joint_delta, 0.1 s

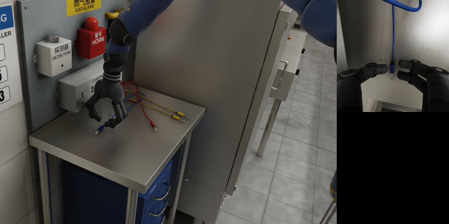R joints 19 114 -75 100 -27 12 -33, 289 -937 27, 11 -3 -99, -53 85 -9, 21, tips 0 -23 159, 15 21 160, -15 21 160. Torso joints 778. Base. Camera 818 -37 701, -60 -63 -50, -77 62 13

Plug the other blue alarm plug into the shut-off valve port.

R497495501499500493496494t500502499i500498499m500499500 B500500500
